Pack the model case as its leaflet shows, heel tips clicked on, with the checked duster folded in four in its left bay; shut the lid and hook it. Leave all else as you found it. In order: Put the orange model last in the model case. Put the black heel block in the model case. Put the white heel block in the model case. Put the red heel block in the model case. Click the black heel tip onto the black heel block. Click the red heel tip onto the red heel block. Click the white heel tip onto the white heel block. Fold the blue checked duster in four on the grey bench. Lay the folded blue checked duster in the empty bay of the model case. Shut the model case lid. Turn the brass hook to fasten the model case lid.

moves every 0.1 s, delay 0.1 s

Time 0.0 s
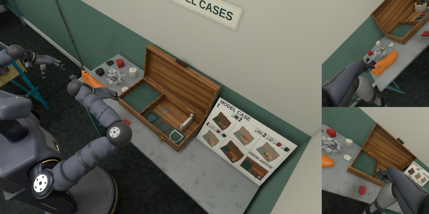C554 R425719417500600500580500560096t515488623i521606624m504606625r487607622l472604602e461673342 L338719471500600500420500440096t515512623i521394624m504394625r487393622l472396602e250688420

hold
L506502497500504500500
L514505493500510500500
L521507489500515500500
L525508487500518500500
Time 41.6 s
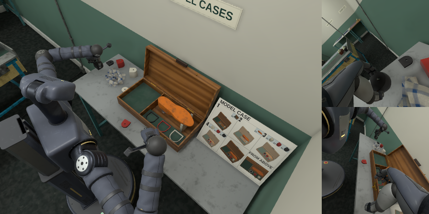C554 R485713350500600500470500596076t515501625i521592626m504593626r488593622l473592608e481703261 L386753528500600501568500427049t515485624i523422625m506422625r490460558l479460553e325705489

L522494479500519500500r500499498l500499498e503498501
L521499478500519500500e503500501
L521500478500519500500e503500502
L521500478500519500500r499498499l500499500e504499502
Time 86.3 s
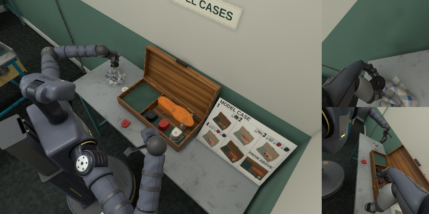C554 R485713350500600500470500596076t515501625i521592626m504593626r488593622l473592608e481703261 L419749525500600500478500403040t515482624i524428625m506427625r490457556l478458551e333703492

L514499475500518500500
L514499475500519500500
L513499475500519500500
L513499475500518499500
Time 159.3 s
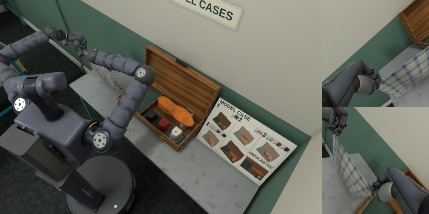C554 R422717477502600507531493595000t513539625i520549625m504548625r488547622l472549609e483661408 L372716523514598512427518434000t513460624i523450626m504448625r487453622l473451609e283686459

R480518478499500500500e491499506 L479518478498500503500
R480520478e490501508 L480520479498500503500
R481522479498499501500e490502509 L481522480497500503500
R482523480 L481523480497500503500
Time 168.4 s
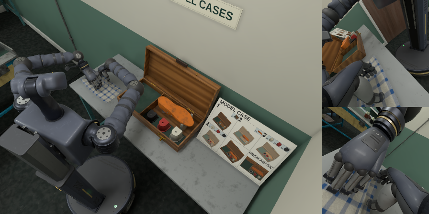C554 R399769509498600501426498567058t515511624i521583625m504583625r488584621l472586609e466709430 L381769490501600498427502568058t515490624i521417626m504417625r488416622l473414609e299705472

R501501500 L500500500
R501505501 L500504500
R501509501e500511498 L500509500
R500511499e499513500 L500512500
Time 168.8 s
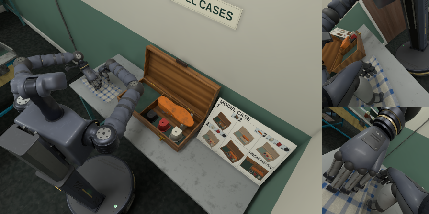C554 R399770509498600501426498568058t515511624i521583625m504583625r488584621l472586609e466710430 L381770490501600498427502568058t515490624i521417626m504417625r488416622l473414609e299706472

R499512498e499511500 L500512500
R496511495e501507499 L500511499e502502499
R493508493e501504499 L500509499e501500500
R494506493e501502499 L500506499
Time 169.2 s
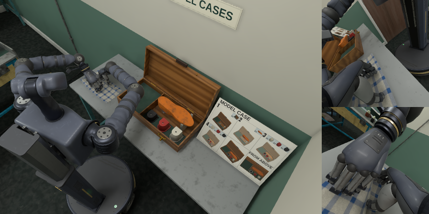C554 R398775507498600501426498568058t515511624i521583625m504583625r488584621l472586609e466715430 L381775490501600498427502568058t515490624i521417626m504417625r488416622l473414609e300707472

R495505495e501503498 L500504499
R499503498e500503500 L500503500
R501501501e500506499
R504500504e499508499
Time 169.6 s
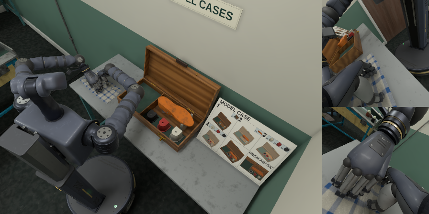C554 R396777506498600501426498568058t515511624i521583625m504583625r488584621l472586609e466716430 L381777490501600498427502568058t515490624i521417626m504417625r488416622l473414609e300708472

R506501507e498508499
R507500507
R507500507
R505500506
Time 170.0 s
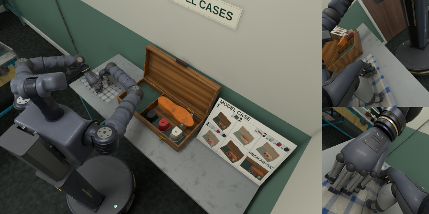C554 R399777508498600501426498568058t515511624i521583625m504583625r488584621l472586609e465719430 L381777490501600498427502568058t515490624i521417626m504417625r488416622l473414609e300708472

R503500503
R502500501 Lt499500501
hold
Rt499499500
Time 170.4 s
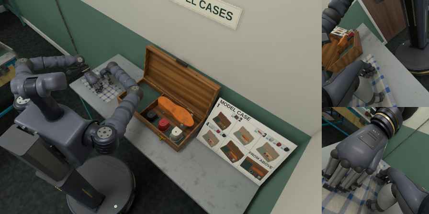C554 R400777510498600501426498568058t515511624i521583625m504583625r488584621l472586609e465719430 L381777490501600498427502568058t515489625i521417626m504417625r488416622l473414609e300708472

Lt500501500
R500501500t500505500i500496500m500496500r500496500l500495500 Lt500498500i500504500m500504500r500504500l500504500
R498502499i500495500m500495500r500495500l500494500 L500502500500500499500t500497500m500505500r500505500
R497503497t500505500i500495500m500495500r500495500l500494500 L500503500i500505500m500505500l500504500
Rt500505500i500495500m500495500r500495500l500494500 L500504500t500496500i500505500m500505500r500505500l500504500
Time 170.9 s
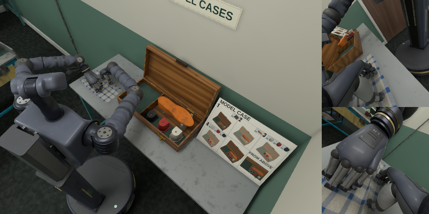C554 R400777509498600501426498568051t515513624i521579625m504579625r488580621l472581609e465719430 L381777490502600499427502568054t515489625i521420626m504421625r488420622l473418609e300708472

R499504500i500495500m500495500r500495500l500494500 Li500505500m500505500r500505500l500504500
R501504502t501504500i500495500m500495500r500495500l500494500 Li500506500m500505500r500505500l500504500
R502504503t501504500i500495500m500495500r500495500l500494500 Li500506500m500505500r500506500l500504500
R502504503t501505500i500495500m500495500r500495500l500494500 Lt500495500i500506500m500505500r500506500l500504500
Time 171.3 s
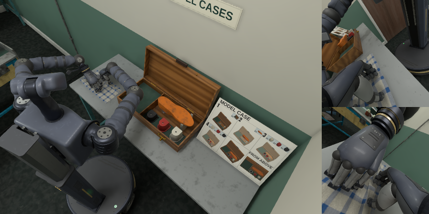C554 R399777509498600501426498568043t515515624i521573625m504573625r488574621l472574609e465719430 L381777490502600499427502568047t515488625i521426626m504427625r488426622l473423609e300708472

R502504503501500500500t500505500i500495500m500495500r500496500l500495500 Li500506500m500505500r500506500l500504500
R502504502t500505500i500495500m500495500r500496500l500495500 Lt500494500i500507500m500505500r500506500l500504500
Rt499505500i500495500m500495500r500496500l500495500 Lt501494500i500507500m500505500r500506500l500505500
Rt499505500i500495500m500495500r500496500l500495500 Lt501493500i500507500m500505500r500506500l500505500
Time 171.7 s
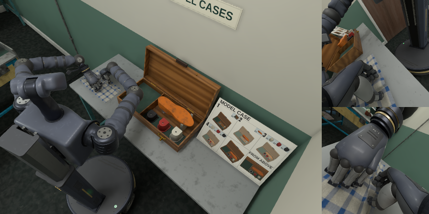C554 R400777510499600502426498568033t516519624i521567625m504567625r488569621l472567609e464719430 L381777490502600499427502568037t514486625i521434626m504433625r488434622l472428609e300708472

Rt499505500i500495500m500495500r500496500l500495500 Lt501492500i500507500m500505500r500506500l500505500
Rt500505500i500495500m500495500r500496500l500495500 Lt501492500i500507500m500505500r500506500l500505500
Rt500506500i500495500m500495500r500496500l500495500 Lt500492499i500508499m500505500r500506499l500505500
Rt500506500i500495500m500495500r500496500l500495500 Lt500492499i500508499m500505500r500506499l500505500
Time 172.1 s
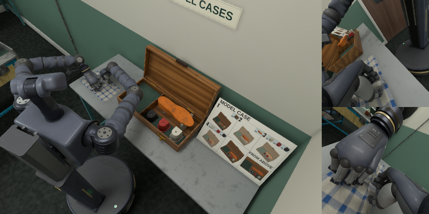C554 R400777510499600502426498568024t515523624i521561625m504561625r488564621l472560609e465719430 L381777490502600499427502568023t515478625i521442626m504439625r488441622l472434609e300708472

Rt500506500i500494500m500495500r500496500l500495500 Lt500493500i500507500m500505500r500506500l500506500
Rt499506500i500494500m500495500r500496500l500495500 Lt501494500i500506500m500505500l500506500
Rt499507500i500494500m500494500r500496500l500495500 L500504501t501494500i500506499m500505500r500505500l500506500
Rt499507500i500493500m500494500r500496500l500495500 Lt501493500m500505500r500506500l500506500
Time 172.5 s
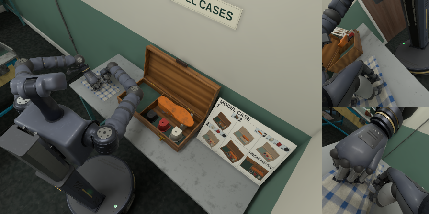C554 R400777510499600502426498568012t515528625i521555626m504555626r488559621l472554609e465719430 L381777490502600499427502568010t514472625i521449626m504445625r488448622l472442609e300708472

Rt500507500i500493499m500494500r500496500l500495500 Lt500498500m500505500l500506500
Rt500507500i500493498m500495500r500495500 Li500503499m500506499l501506500
Rt500508498m500498499r500491500 Lt501492498m500502499l501505500
R501505501t501515496i499490497m501495498 Lt501485496i499505498m500502498
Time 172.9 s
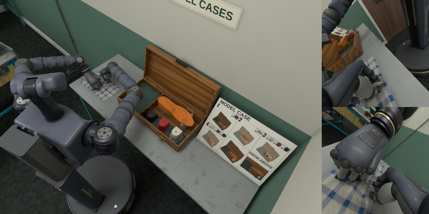C554 R400777510498600502426497568003t515532626i521551626m504549626r488553622l472549609e465719430 L382777490502600499427502568006t514471625i521452625m504450626r488452622l472449610e300708472

R501503501t502522493i498488495m501494497 L499502501t502479494i499508496m500504497
R501495501t502522493i498487495m501493497 L500494500t502478493i498509496
R501484501 L500484500t502480494
R501471501 L500471499
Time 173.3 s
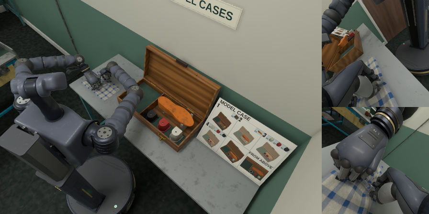C554 R400775510498600502426498568001t515533625i521549625m504549626r488547621l472549609e465719430 L382775490502600499427502568001t515465624i521451625m503449625r488452622l473451610e300708472

R501466500 L500466499
R501477499 L499477499
Lm501506497
L500500500i501511495
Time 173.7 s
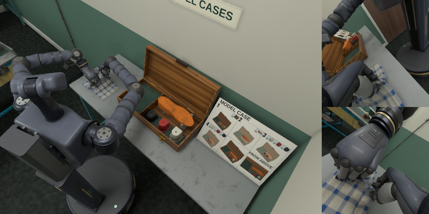C554 R400764510498600502426497568001t515533625i521549625m504549626r488547621l472548609e466713430 L381764490502600499427502568000t514465624i519450625m503449625r488452622l473451610e298704472

R501500501
hold
Lm501506497
Li497510496
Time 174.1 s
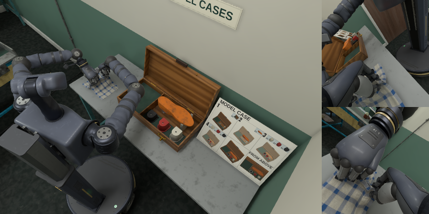C554 R400764510498600502426498568001t515533625i521549625m504549626r488547621l472549609e467713430 L382764490502600498427502568000t515465624i523451625m504448626r488452622l473451610e298704472

R501499501 L500499500
R502487500 L501487500e501491500
R504472500 L503473499
R506461499e505477500 L505462498
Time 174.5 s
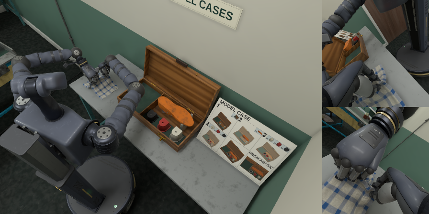C554 R400761510498600502426498568001t515533625i521549625m504549626r488547621l472549609e467712430 L382761490502600498427502568000t514465624i521451625m504448626r488452623l473451610e298702472

R507456498e506474500 L506457498
R508454499e504475498 L506455498e502488500
R509455499e503477498 L508456498e506484501
R516461497e509481495 L516462496e514481504
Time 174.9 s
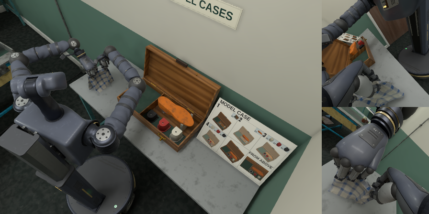C554 R403743509498600502426497568001t515533625i521549625m504549626r488547621l472548609e469702429 L385742489502600499427503568000t514465624i521451625m504448626r487452623l473451610e299696472

R527467495e516485493 L526468494
R538481493e525493487 L536482493
R544492492 L542494492
R546500492 L544501491
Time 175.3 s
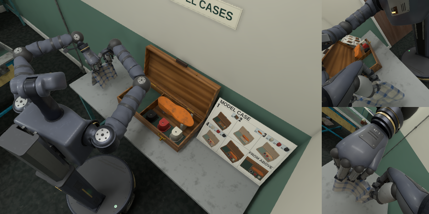C554 R415731507498600502426497568001t515533625i521549625m504549626r488547621l472548609e476696426 L397731487502600498427502568000t514465624i521451625m504448626r487452623l473451610e308689474

R545502492 L545502491
R545502491 L544503490e537496507
R546502490 L544503489e537495505
R545503486 L544504486e538498504
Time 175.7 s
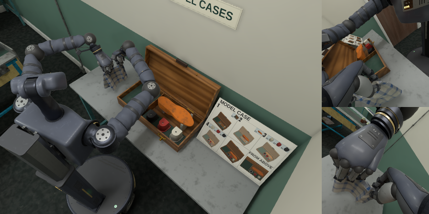C554 R434732503498600502426497568001t515533625i521549625m504549626r488547621l472548609e488698419 L415732483501600498427502568000t514465624i521451625m504448626r487452623l473451610e323688478

R543505483 L542506483e535500502
R540508478 L538508478e530499500
R536510474 L534511474
R532516472e526509470 L531517472
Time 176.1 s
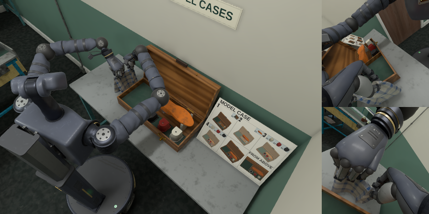C554 R451734495498600502427497568001t515533625i521549625m504549626r488547621l472548609e499701410 L433734475501600498427502568000t514465624i521451625m504448626r487452623l473451610e338687479

R530522473e524509470 L529523472
R528527475 L526528474
R526531477499500500500 L525531476
R524532478 L524533477
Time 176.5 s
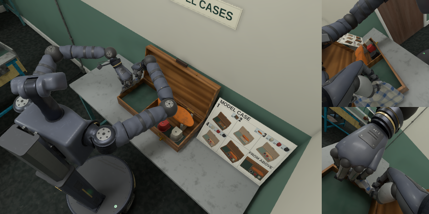C554 R464744484498600502426497568001t515533625i521549625m504549626r488547621l472548609e509706397 L445744464501600499427502568000t514465624i521451625m504448626r487452623l473451610e349690479

R524532478 L523533477e526511496
R525531477 L523532477
R526530477 L524531476
R526527476 L525529476
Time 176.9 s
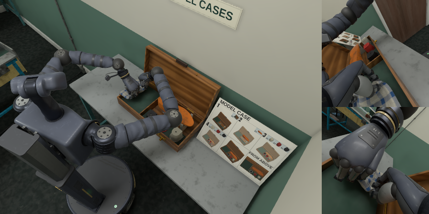C554 R474757475498600501427498568001t515533625i521549625m504549626r488547621l472548609e515712385 L455757455501600499427502568000t514465624i521451625m504448626r487452623l473451610e360695477

R526522477 L524523476
R522515480 L521516479
R517510484 L517511483e520502491
R510505491t502522492 L509506490e510500495
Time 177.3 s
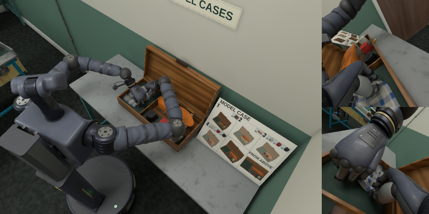C554 R484765466498600502427498568001t515533625i521549625m504549626r488547621l472548609e518716374 L465766446501600499427502568000t514465624i521451625m504448626r487452623l473451610e371701474

L503503496
R501501500
hold
hold
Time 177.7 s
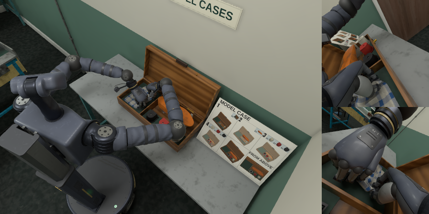C554 R485766464498600501426498568001t515533625i521549625m504549626r488547621l472548609e519716372 L467766444502600499427502568000t514465624i521451625m504448626r487452623l473451610e374701472

Rt501516495i499495498m500498498r499505501l499505501
R501501500t500504498i500508501m499509499r500509500l499511501
Rt500495499i500512500m500517499r499519500l499517500
Rt500493499i500518500m500517499r500514500l500513500
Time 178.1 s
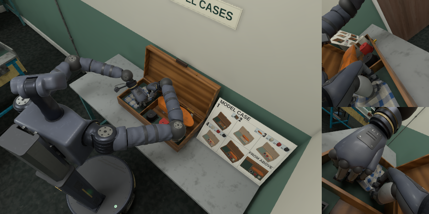C554 R485766464498600501427498568004t515534625i521552626m504553625r487553622l471556610e519716372 L467767444502600499427502568000t514465624i521451625m504448626r487452623l473451610e374701472

Rt500491500i500518498m500511500r500511500l500508499
Rt500496500i500510499r501505500l501506500
Ri500502500
R500498501l501503500
